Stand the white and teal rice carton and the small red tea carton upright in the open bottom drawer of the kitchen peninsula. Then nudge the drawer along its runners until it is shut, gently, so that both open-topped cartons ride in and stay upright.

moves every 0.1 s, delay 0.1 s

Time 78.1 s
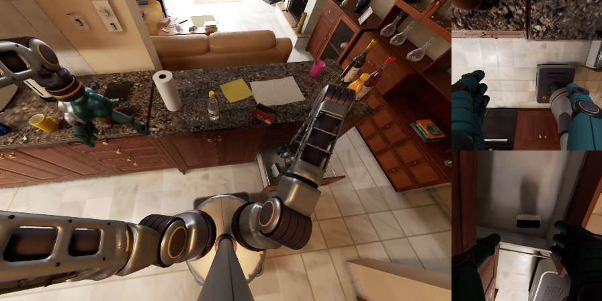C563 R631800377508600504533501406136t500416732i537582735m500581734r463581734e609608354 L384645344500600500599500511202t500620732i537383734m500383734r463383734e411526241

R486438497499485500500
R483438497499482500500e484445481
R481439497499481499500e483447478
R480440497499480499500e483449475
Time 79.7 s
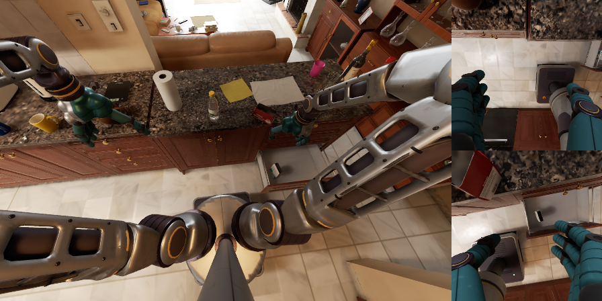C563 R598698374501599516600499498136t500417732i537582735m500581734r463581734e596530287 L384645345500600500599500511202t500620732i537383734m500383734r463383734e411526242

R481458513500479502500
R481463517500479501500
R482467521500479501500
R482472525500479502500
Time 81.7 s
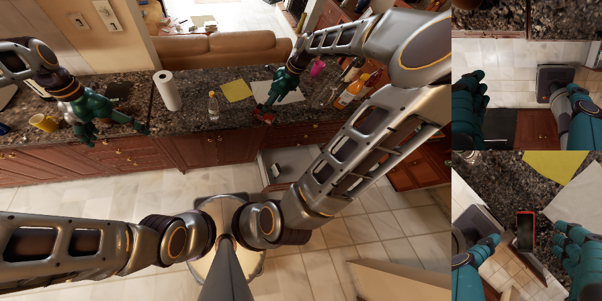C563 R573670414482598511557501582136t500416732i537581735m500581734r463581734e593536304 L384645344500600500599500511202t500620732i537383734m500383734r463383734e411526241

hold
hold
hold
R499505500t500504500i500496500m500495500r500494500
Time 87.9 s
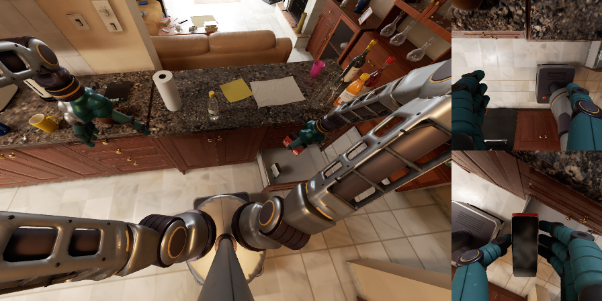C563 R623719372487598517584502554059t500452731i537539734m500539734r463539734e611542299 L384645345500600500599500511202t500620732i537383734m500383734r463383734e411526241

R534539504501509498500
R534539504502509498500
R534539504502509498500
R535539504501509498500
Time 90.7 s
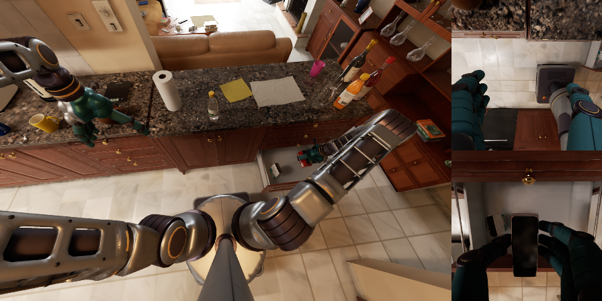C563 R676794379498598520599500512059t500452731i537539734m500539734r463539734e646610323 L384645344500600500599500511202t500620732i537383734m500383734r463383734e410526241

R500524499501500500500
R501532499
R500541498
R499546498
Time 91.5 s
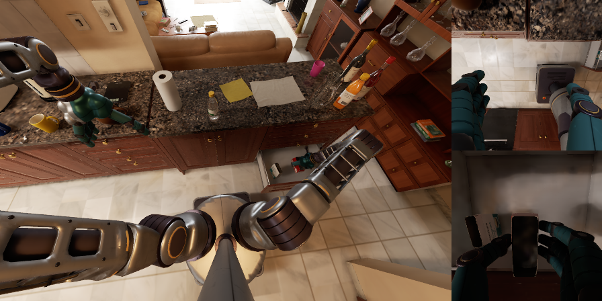C563 R676830379496598520599502513059t500452731i537539734m500539734r463539734e648641325 L384645344500600500599500511202t500620732i537383734m500383734r463383734e410526241

R500549499
R500549499
R500547498
R500543499
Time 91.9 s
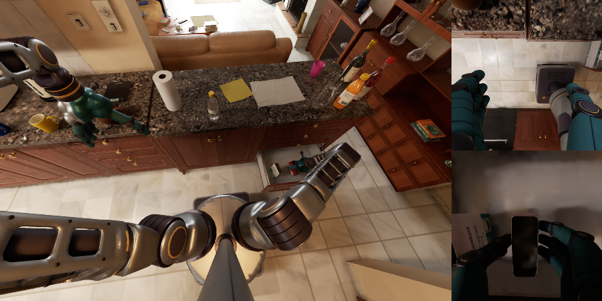C563 R676852379495598520599503513059t500452731i537539734m500539734r463539734e645665323 L384645344500600500599500511202t500620732i537383734m500383734r463383734e410526241

R500535499
R500527499
R501521500
R500517499
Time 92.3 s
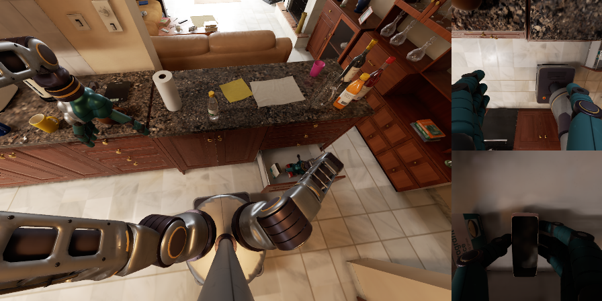C563 R676867379495598520599502513059t500452731i537539734m500539734r463539734e639686320 L384645344500600500599500511202t500620732i537383734m500383734r463383734e410526241

R501512499
R501507499
R500502500
hold
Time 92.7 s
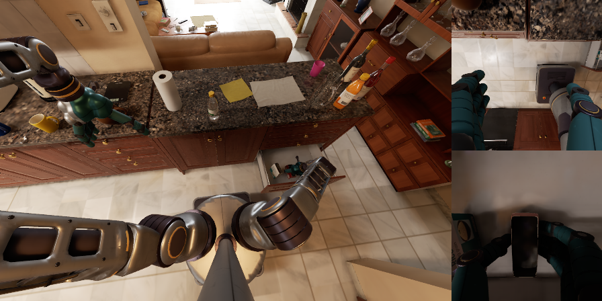C563 R676873379496598521599501513059t500452731i537539734m500539734r463538734e635695318 L384645344500600500599500511202t500620732i537383734m500383734r463383734e410526241

hold
hold
Rt500511498i500494499m500494499r500494499
Rt500501500i500499500m500499500r500499500
R500498500t500499500i500501500m500501500r500501500
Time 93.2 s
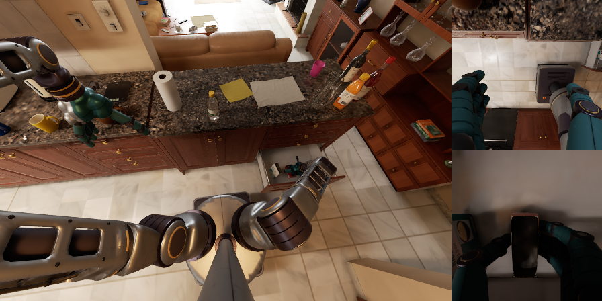C563 R676873379497598521599500512059t500451731i537539734m500539734r463539734e635694319 L384645345500600500599500511202t500620732i537383734m500383734r463383734e411526241

R500497500t500499500i500502500m500502500r500502500
Rt500499500i500502500m500502500r500502500
R499495499t500499500i500503500m500503500r500503500
R499489499t500492500i500512500m500512500r500512500
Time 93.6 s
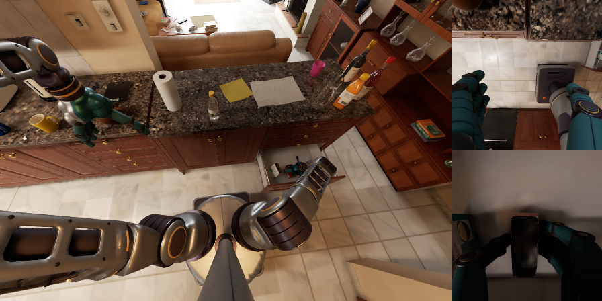C563 R676873379497598521599500512065t500448732i537542735m500541734r463541734e635694318 L384645344500600500599500511202t500620732i537383734m500383734r463383734e410526241

R500480500t500486500i500517500m500517500r500517500
R500469500t500487500i500516500m500516500r500516500
R499460500t500493500
R498453498t500499500
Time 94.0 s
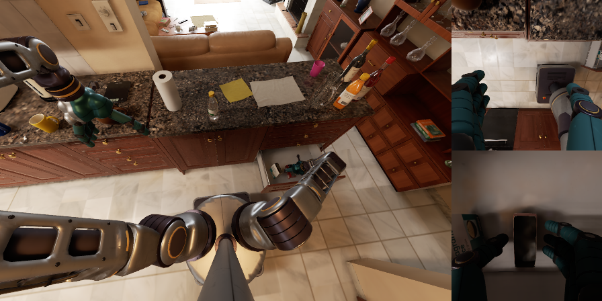C563 R676863379499598522599499512094t500436732i537559735m500558734r463558734e640683320 L384645344500600500599500511202t500620732i537383734m500383734r463383734e410526241

R497449497500500502500r500502500
R495447496
R494447495500500503500
R492447496501499503500
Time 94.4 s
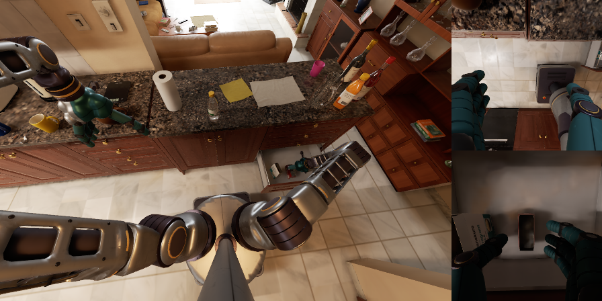C563 R675842378499597523599498511096t500436732i537561735m500560734r463560734e649658321 L384645344500600500599500511202t500620732i537383734m500383734r463383734e410526241

R493447495501499503500
R493447494
R493447492501500503500
R490449486
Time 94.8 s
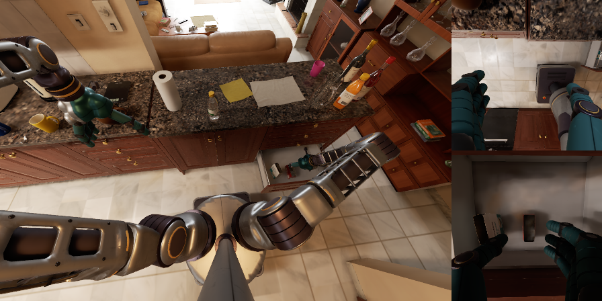C563 R671819376499597526599498512096t500436732i537561735m500560734r463561734e654634317 L384645344500600500599500511202t500620732i537383734m500383734r463383734e410526241

R489454477502499503500
R487463467502499503500
R487474457502499503500
R485486451503500503500 L499499499
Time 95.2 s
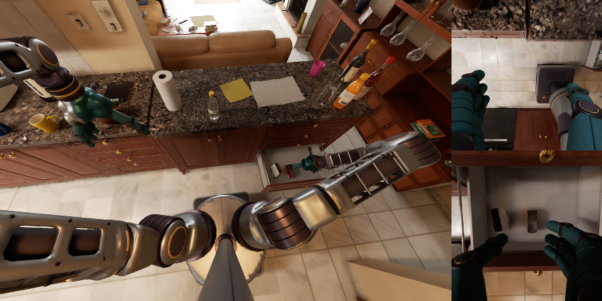C563 R666801364499596529599498512096t500436732i537561735m500560734r463561734e659615305 L384645344500600500599500511202t500620732i537383734m500383734r463383734e410526242

R486494448503500503500
R486499447503499503500
R486501447503499503500
R486502447503500502500
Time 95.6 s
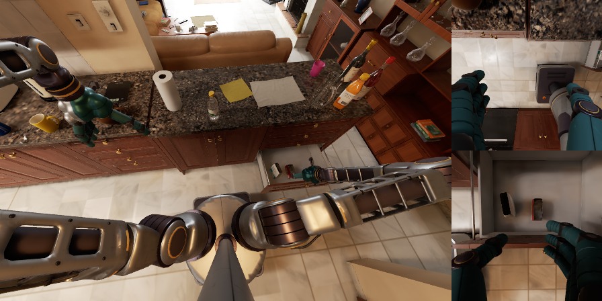C563 R660799343498595532599498512096t500436732i537561735m500560734r463561734e667611281 L384645345500600500599500511202t500620732i537383734m500383734r463383734e410526242

R487503447503500502500
R487507447503500502500
R488514449503500502500
R489526458503501502500
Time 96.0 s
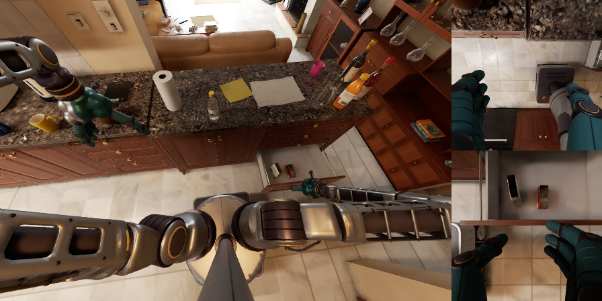C563 R655801321497594535599499512096t500436732i537561735m500560734r463561734e671616254 L384645345500600500599500511202t500620732i537383734m500383734r463383734e411526242

R491538469
R495545483501500501500
R498546495 L499499499
R499538503
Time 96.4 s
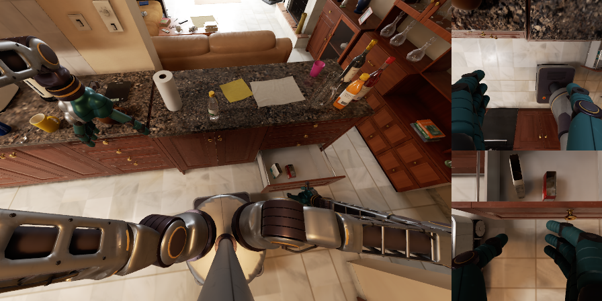C563 R652819310495593537599500512096t500436732i537561735m500560734r463561734e672634237 L384645345500600500599500511202t500620732i537383734m500383734r463383734e410526243

R498527509
R498513512 L499499499
R497504513
R499499509
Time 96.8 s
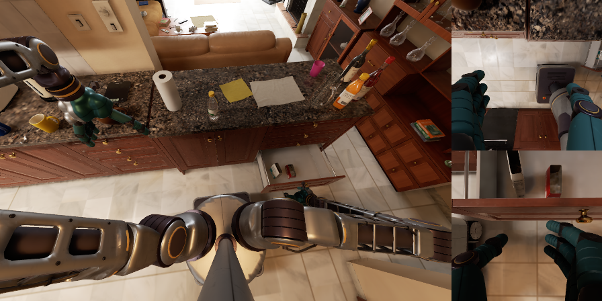C563 R651830314495593538599501512096t500436732i537561735m500560734r463561734e672647240 L384645345500600500599500511202t500620732i537383734m500383734r463383734e410526242

hold
hold
hold
hold
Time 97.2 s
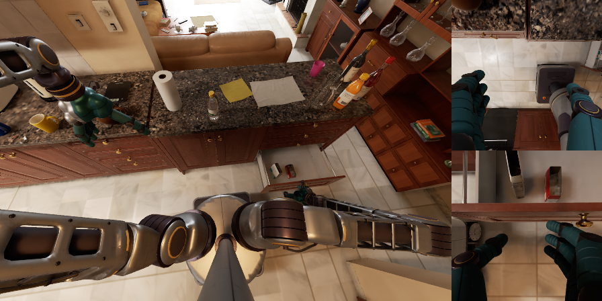C563 R651830316495593537599500512096t500436732i537561735m500560734r463561734e672647243 L384645345500600500599500511202t500620732i537383734m500383734r463383734e410526242

hold
R500499499
R501499498
hold
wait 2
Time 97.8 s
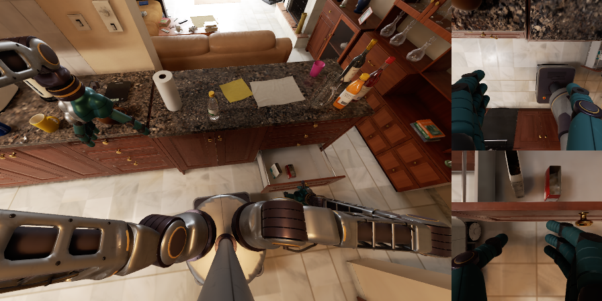C563 R652830315495593537599500512096t500436732i537561735m500560734r463561734e672647243 L384645345500600500599500511202t500620732i537383734m500383734r463383734e410526242

R498497505
R497497510501500500500
R497497513
R498498513
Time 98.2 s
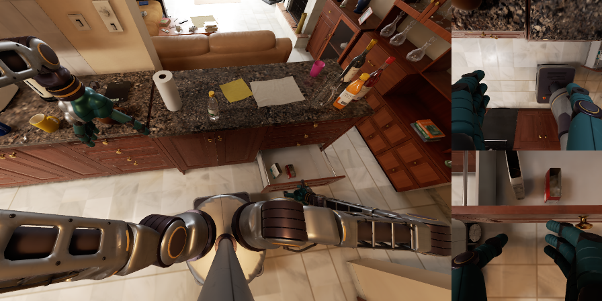C563 R651830318495593537599500512096t500436732i537561735m500560734r463561734e672648244 L384645345500600500599500511202t500620732i537383734m500383734r463383734e411526242

R497498515501500500500
R496498521502500500500
R496499528503499500500
R495499533504498500500
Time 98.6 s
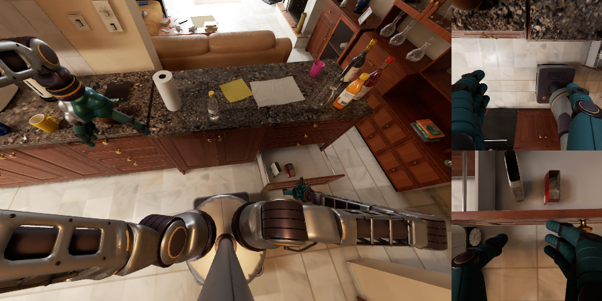C563 R650830324496592538599500510096t500436732i537560735m500560734r463561734e672649248 L384645345500600500599500511202t500620732i537383734m500383734r463383734e410526242

R494499539504498500500
R494499542504499500500
R493499545504499500500i500502500
R494499545505499500500 L499499498
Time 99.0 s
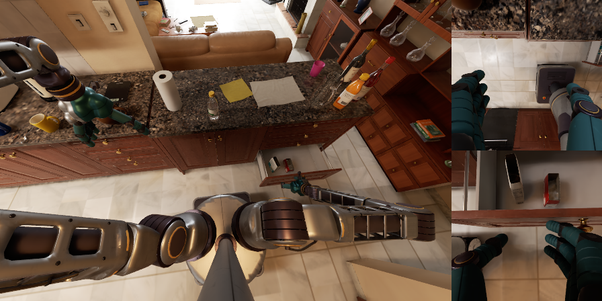C563 R648831339495590543599500510096t500436732i537560734m500560734r463561734e672653254 L384645345500600500599500511202t500620732i537383734m500383734r463383734e410526242

R494499544505498500500
R494499543505498500500
R494498543504499500500 L499499499
R494498543504500499500
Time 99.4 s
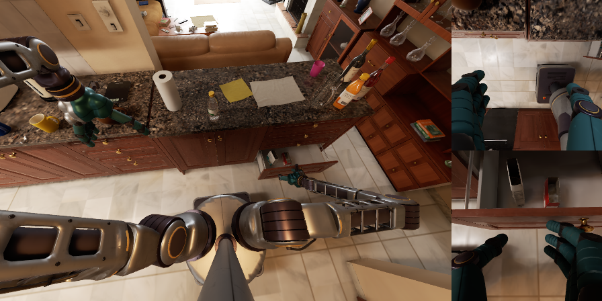C563 R646831357494588548599501511096t500436732i537561734m500560734r463561734e671659263 L384645345500600500599500511202t500620732i537383734m500383734r463383734e410526242

R494498543505499499500i500501501
R494499543505499499500
R495499543505499500500
R494498542505499500500
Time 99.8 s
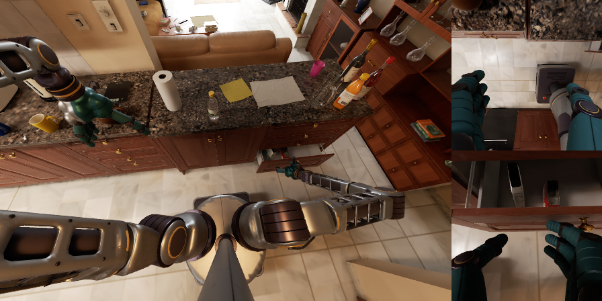C563 R644832375494585552599501511096t500436732i537561735m500560734r463561734e668665272 L384645345500600500599500511202t500620732i537383734m500383734r463383734e410526242

R495498539504499499500
R495498536504500499500
R496498529504500499500i500501500
R497498522
